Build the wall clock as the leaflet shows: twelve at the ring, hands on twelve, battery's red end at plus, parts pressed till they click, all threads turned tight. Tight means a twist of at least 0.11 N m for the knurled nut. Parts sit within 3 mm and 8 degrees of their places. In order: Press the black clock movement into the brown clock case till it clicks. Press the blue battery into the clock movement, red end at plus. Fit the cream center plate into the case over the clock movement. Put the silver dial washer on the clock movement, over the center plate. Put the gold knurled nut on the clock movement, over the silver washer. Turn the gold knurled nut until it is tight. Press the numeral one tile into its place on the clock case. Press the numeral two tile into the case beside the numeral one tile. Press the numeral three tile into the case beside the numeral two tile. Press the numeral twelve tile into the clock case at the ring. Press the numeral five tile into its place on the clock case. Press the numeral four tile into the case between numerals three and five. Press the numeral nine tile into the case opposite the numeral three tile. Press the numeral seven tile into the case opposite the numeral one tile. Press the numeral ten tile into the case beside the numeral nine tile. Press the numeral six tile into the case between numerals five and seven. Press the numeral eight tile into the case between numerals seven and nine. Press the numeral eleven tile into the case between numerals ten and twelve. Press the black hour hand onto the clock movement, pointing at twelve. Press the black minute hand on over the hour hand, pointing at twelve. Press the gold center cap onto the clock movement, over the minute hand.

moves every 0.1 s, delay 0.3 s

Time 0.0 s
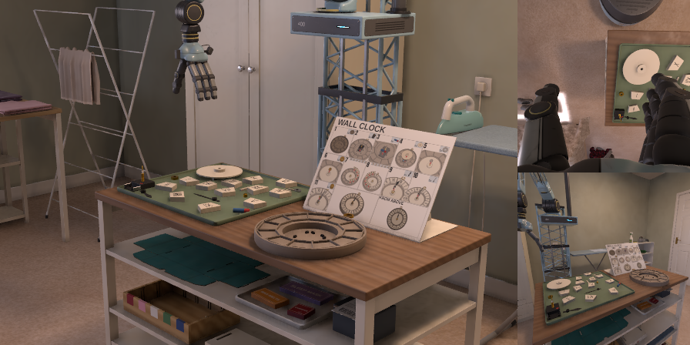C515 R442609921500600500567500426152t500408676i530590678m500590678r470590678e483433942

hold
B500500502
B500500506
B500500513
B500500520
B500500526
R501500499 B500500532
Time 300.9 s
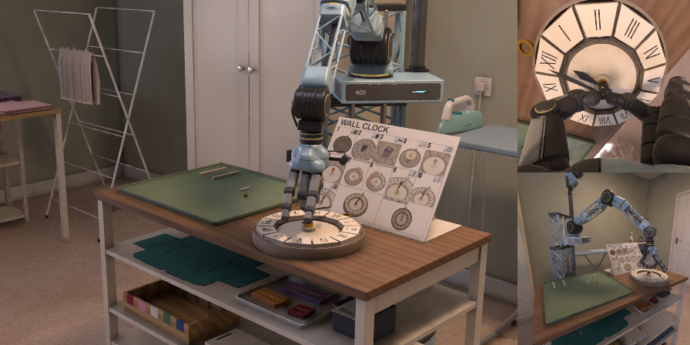C515 R535656726500600494466495406007t500483658i530613667m500513660r470610668e564513814

hold
hold
hold
R501501501499501496500
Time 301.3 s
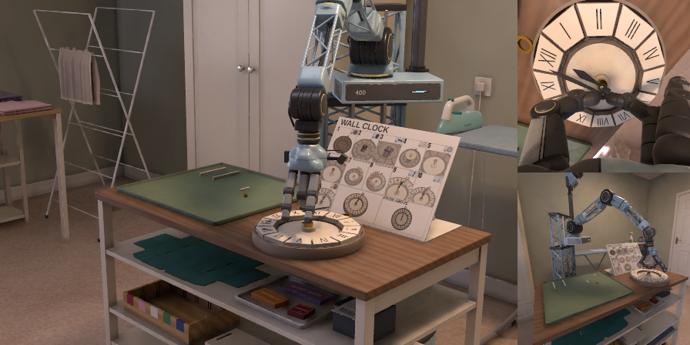C515 R534656726501600494467494406007t500483658i530613667m500513660r470610668e563513815

R501502502498501493500
R499501502498501495500
hold
hold
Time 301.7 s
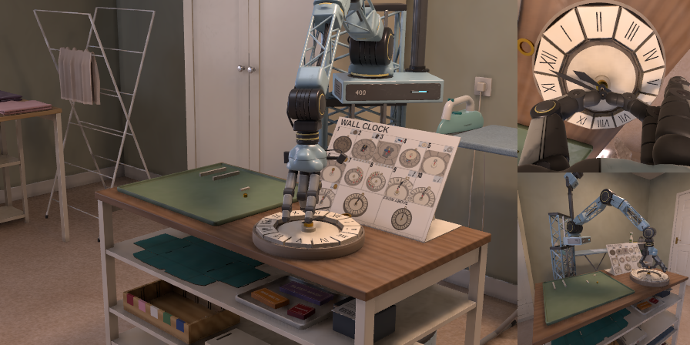C515 R535656727506600492466495406007t500483658i530613667m500513660r470610668e559513816

hold
R499500501
hold
hold
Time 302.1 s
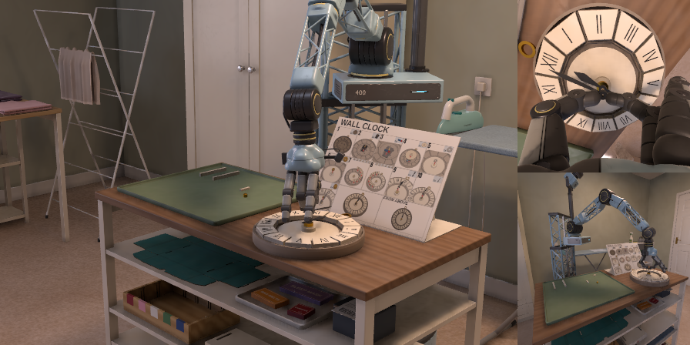C515 R535656726507599491466494406007t500483658i530613667m500513660r470610668e558513816

R499501500499499498500
R498502499499498496500
R498502500
R499503500
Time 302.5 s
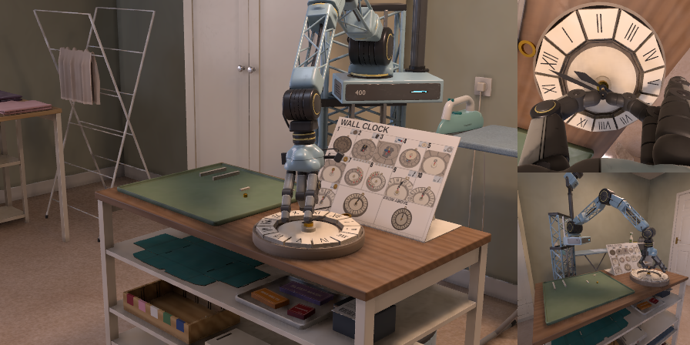C515 R535657727509599491466494406007t500483658i530613667m500513660r470610668e556513817

R501503500
R500500500
hold
hold
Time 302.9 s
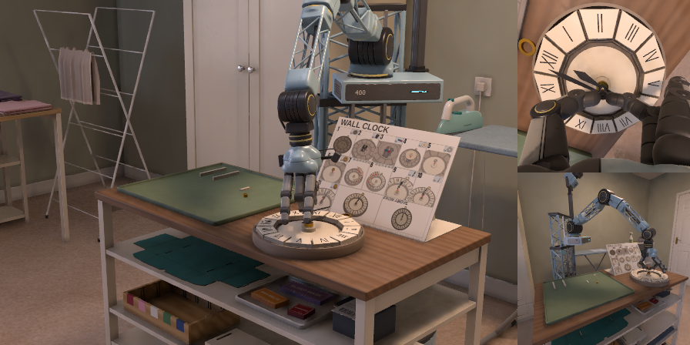C515 R534657727511599490467494406007t500483658i530613667m500513659r470610668e554515817

hold
Rm500498499r500500501
hold
hold
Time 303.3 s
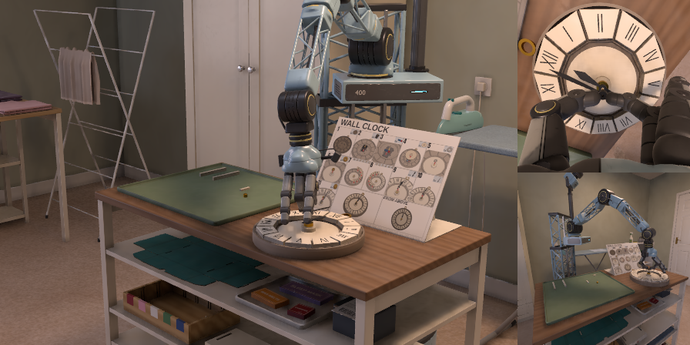C515 R534657727511599490467495406007t500483658i530613667m500513660r470610668e554514817

R501499499
R502497499
R501499499
R500502500
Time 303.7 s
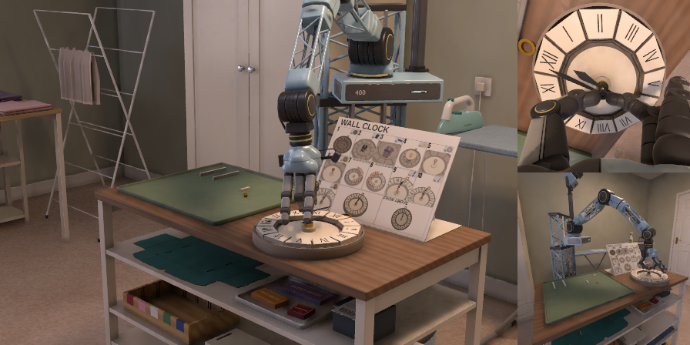C515 R534657726511599490467495406007t500483658i530613667m500513660r470610669e554514817

R500501500
R500497500
R500496500
R500497500
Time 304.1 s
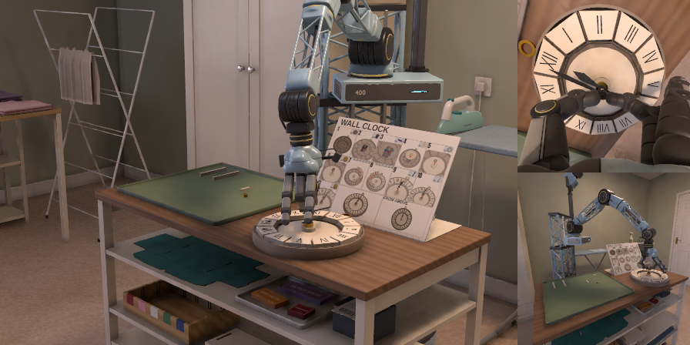C515 R535657726511599490467495406007t500483658i530613667m500513660r470610669e554514817

hold
hold
R500499500504501501500
R500499500507502501500
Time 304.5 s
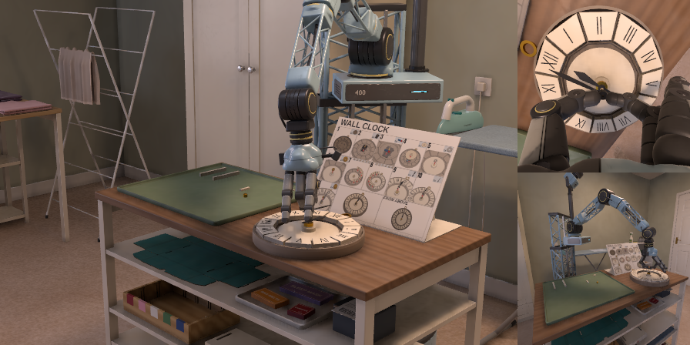C515 R535656726511599490467494406007t500483658i530613667m500513660r470610669e554514818

R501499499505502501500
R500499500502501501500
R500499501
hold
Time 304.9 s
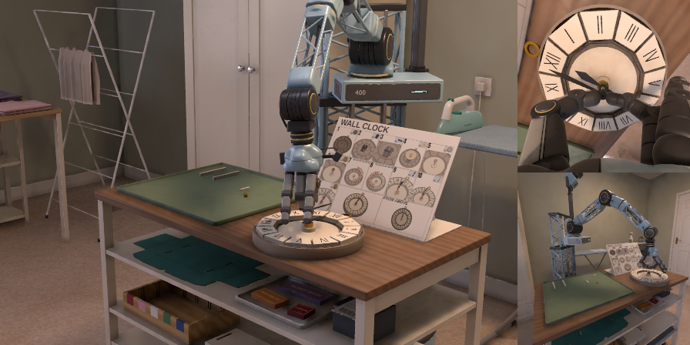C515 R535656726510599496465500406007t500483658i530613667m500513660r470610669e557516815

hold
hold
R500500500
R500503500
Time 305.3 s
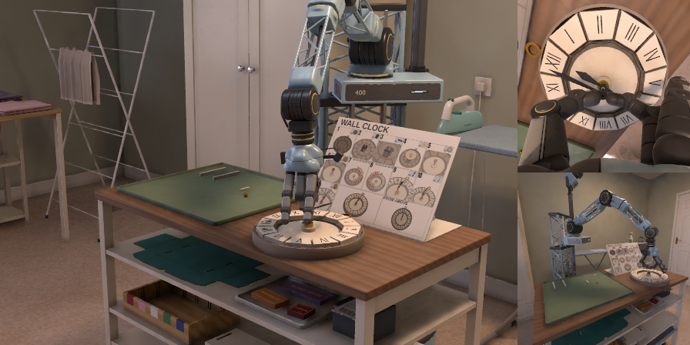C515 R535655726509600497465500406007t500483658i530613667m500513660r470610669e558516815

R500505500
R500505500
R500504500
R501504500
R500504500
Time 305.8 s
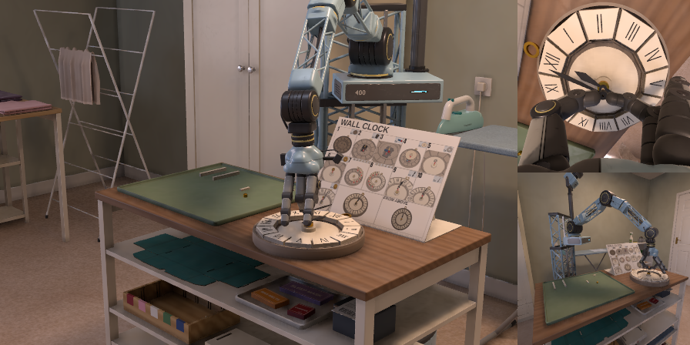C515 R535657726509600497465501406007t500483658i530613667m500513660r470610669e558517815

R500505500t500503498r500501499
R500505500
R500505500
R500503500r500499500
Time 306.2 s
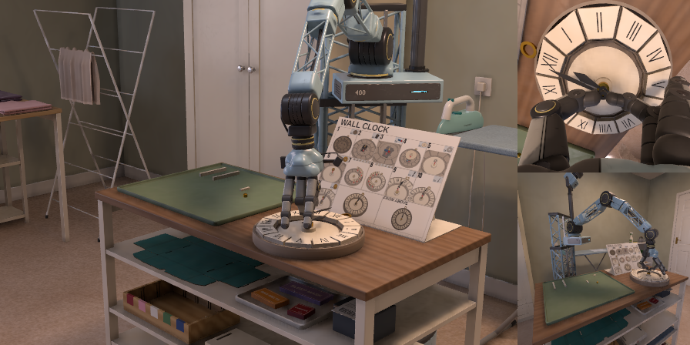C515 R535659726509600497465501406007t500483658i530613667m500513660r470610669e557518814

R500502500
hold
hold
hold
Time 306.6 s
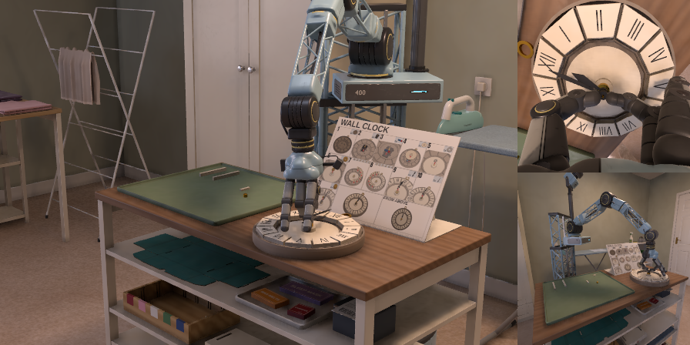C515 R535661726509600497465500406007t500483658i530613667m500514660r470609668e557519814

hold
R500501499
R500503499
R500505500
R500508500
R500510500
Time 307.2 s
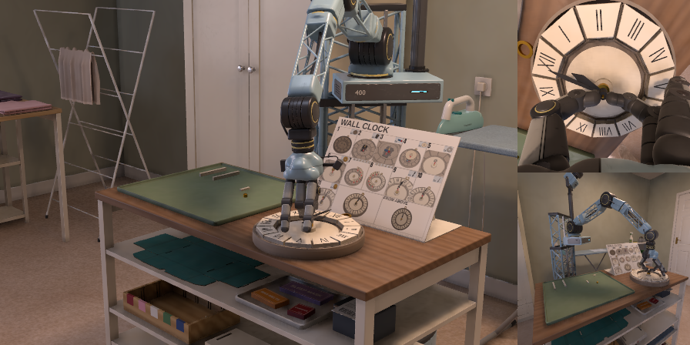C515 R535661726509600497465500406007t500483658i530613667m500514660r470609668e557520813

R500510500
hold
hold
hold
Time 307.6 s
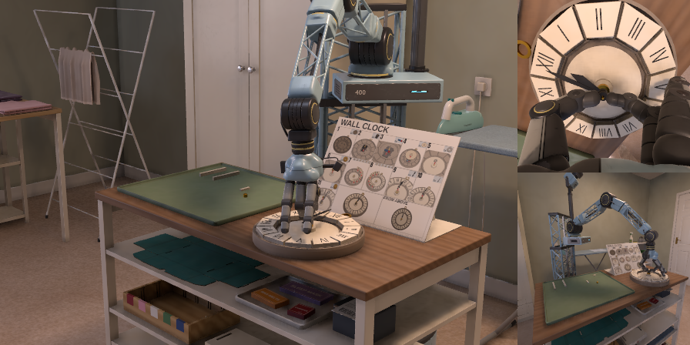C515 R535662726509600497465500406008t500482657i530613667m500514659r470609668e557520813

R500503499t500502500i500502498m500498501
R500499499t500501500i500501499m500499500
R500496500t500500499i500501500m500501500
R500494500t500499499
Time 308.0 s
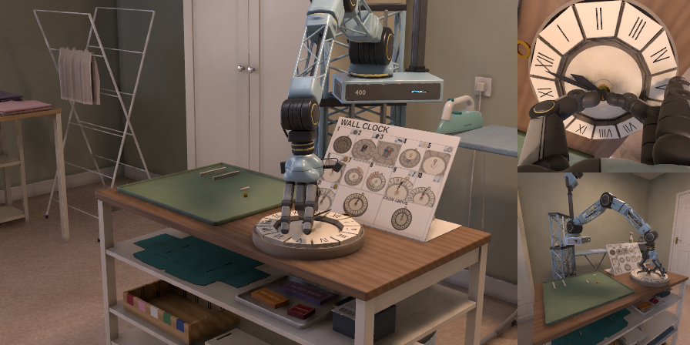C515 R535662726509600497465500406008t500482657i530613667m500514659r470609668e557520813

R500489500m500502500
R499485501t500498500i500503498m500503500r500502499
R494486508t500498501i500507495r500509494
R487491518500500501500t500499501i500508493m500502501r500511492
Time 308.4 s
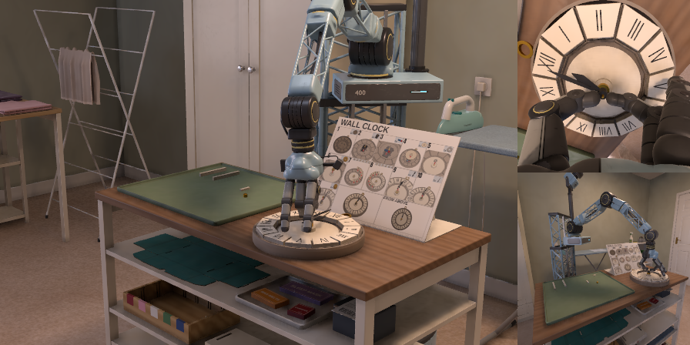C515 R535659726509600497465500406010t500482656i530612667m500515659r470609668e557518814

R477497531500500502500i500508494r500511492
R469501542500501502500t500500501r500508494
R463505550r500505496
R462506552501501501500i500504497
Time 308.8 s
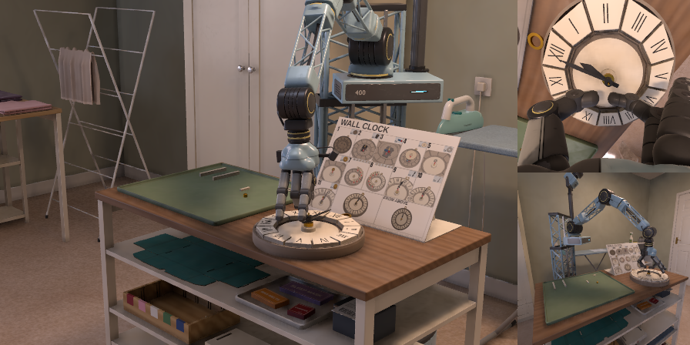C515 R529655734508600496465499406014t500480657i530619662m500517660r470619662e555511818

R463507554501501502500r500501499
R467507555501501502500
R469506557501501501500r500501499
R471507559501502501500i500502498
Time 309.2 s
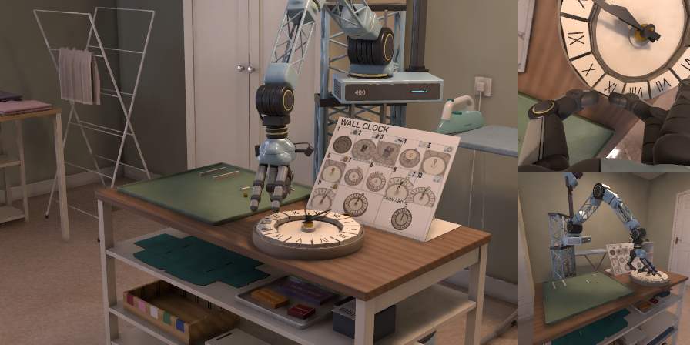C515 R513658756505600497463499407014t500480658i530625657m500517660r470624658e546504828

R475507560500502502500
R479507561
R482506563501501502500
R484507563
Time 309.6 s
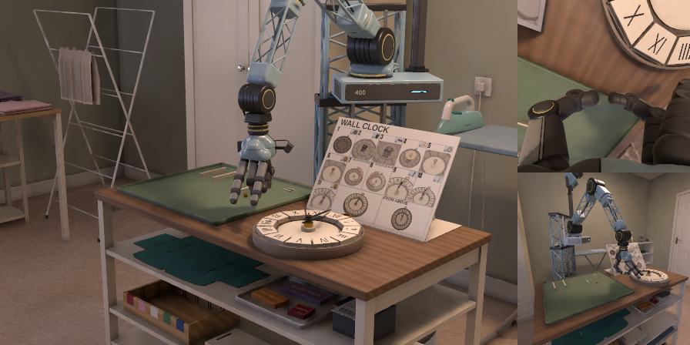C515 R501661782503600496461498408014t500480658i530623659m500517660r470624657e537498839

R487508560501501502500
R487509556
R491510542501501501500
R494509527501500501500
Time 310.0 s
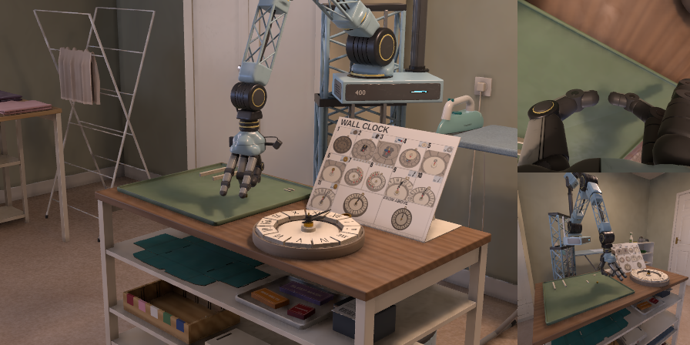C515 R494664809500600497460497408014t500480658i530623659m500517660r470624657e530493850

R497507512501500501500
R500505504
R500503501
hold
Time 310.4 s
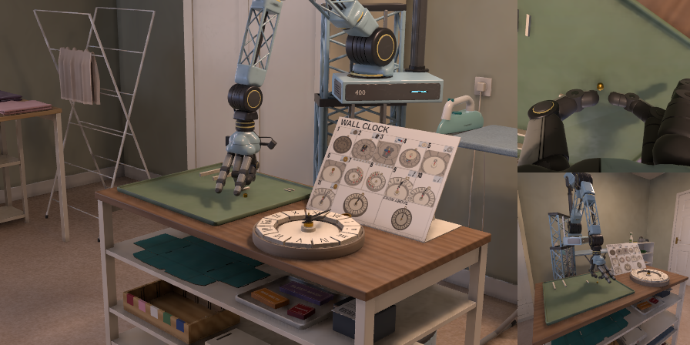C515 R491668822499600497460497408014t500480658i530623659m500517660r470624657e525493855

hold
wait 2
R501507499
R502513499
R501514500
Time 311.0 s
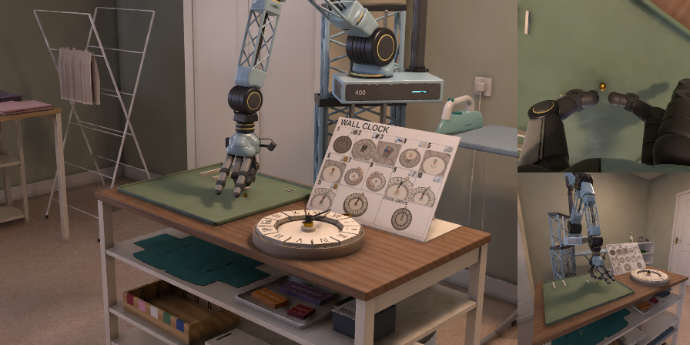C515 R491669822499600498460497408014t500480658i530623659m500517660r470624657e525494855

R500511501i500502498
R501508501
R500505499i500503497
hold
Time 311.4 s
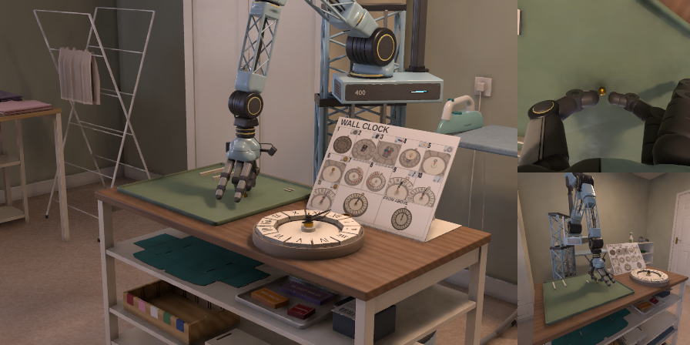C515 R491674822499600498460497408014t500480658i530623659m500517660r470624657e523498852

hold
Rt500502500i500502498m500499500
Rt500505500m500495500
hold
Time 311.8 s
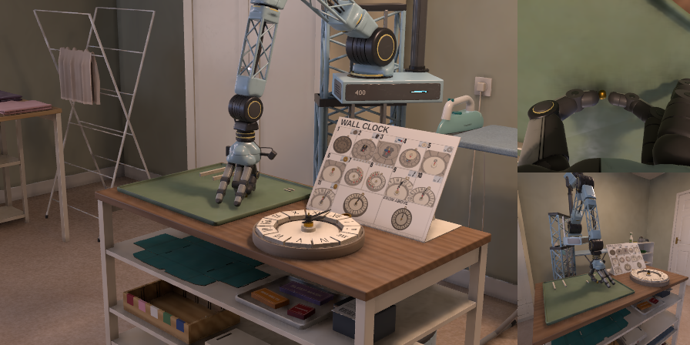C515 R491676822499600498460497408014t500480658i530622659m500517660r470624657e523499852

Rt500504500m500495500
Rt500499500m500499500
Rt500500499i500502498m500499499r500498502
Ri500501499r500496504
Ri500500499m500498499r500495504
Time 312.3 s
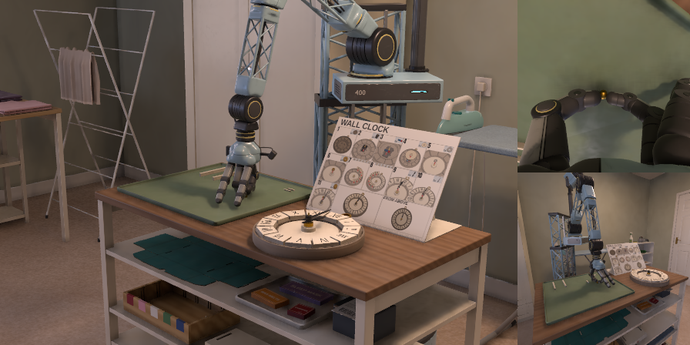C515 R491675822498600498460497408007t500484658i530621660m500514661r470624657e523499852

R501499501t500501500i500501499
R500498501i500501499r500499501
R500498500r500498501
hold
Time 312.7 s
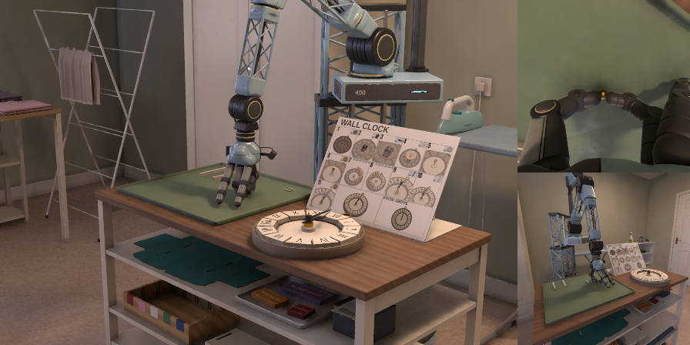C515 R491675822499600498460497408007t500483658i530618663m500513660r470619661e523499852

Rr500498501
Rr500500501
hold
R500499500m500498499r500499501
R500497500t500502499i500501499
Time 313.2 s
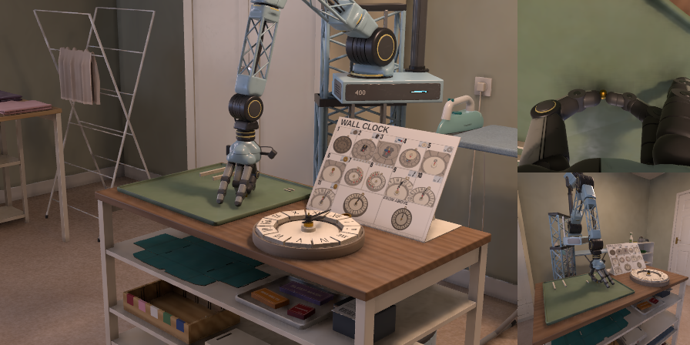C515 R491675822499600498460497408007t500483658i530618663m500513660r470618662e523498852

R501494499m500497499r500498501
R504490492i500500499r500496503
R509487482i500501499r500495504
R516486466r500495503
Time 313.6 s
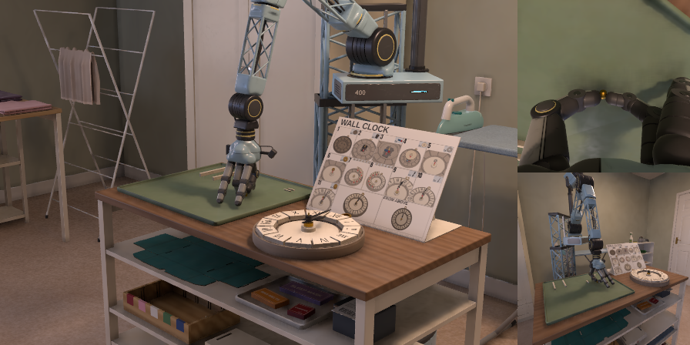C515 R491674822498600498460497408007t500483658i530616664m500513660r470617664e524497853

R521486453501500500500
R525487445
R527489443
R527489442
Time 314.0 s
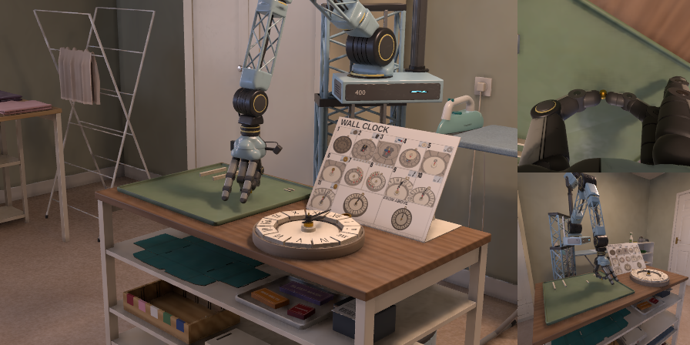C515 R497668808499600498460498408007t500483658i530613667m500513660r470611668e533495846

R527489441
R527489442
R527489442
R527489442500500500500
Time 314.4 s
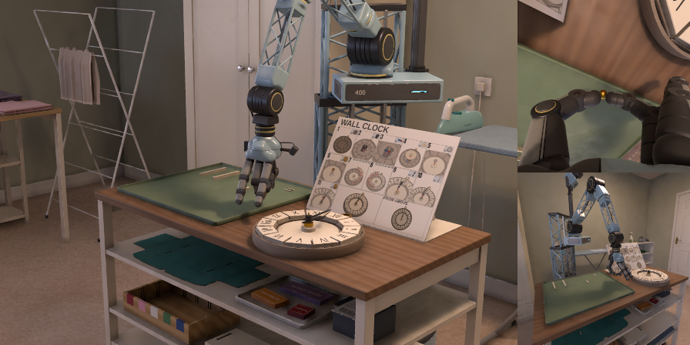C515 R509663783499600499460498409007t500483658i530613667m500513660r470611667e546496834

R527489442
R527489442
R527489442500499500500
R526491444
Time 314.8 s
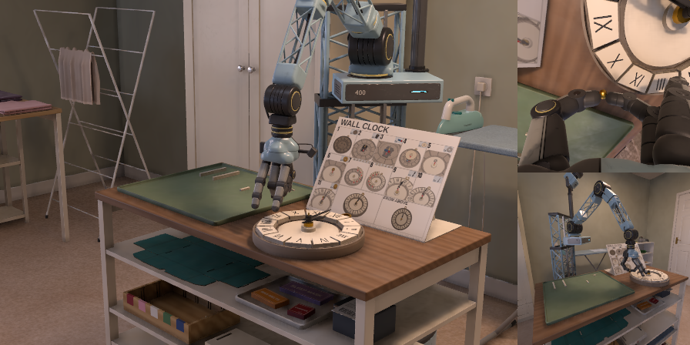C515 R520658757499600499460499409007t500483658i530613667m500513660r470611667e558501824

R524493448500500500500
R518498461
R512502475
R505503488
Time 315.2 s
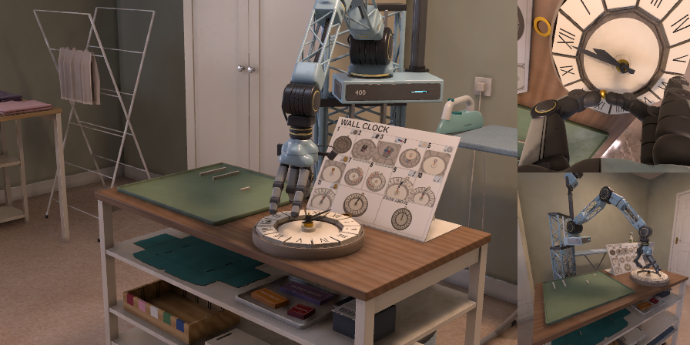C515 R532654733499600500460500408007t500483658i530613667m500513660r470611667e566511815

R502503495
R500502499
R500501500
hold
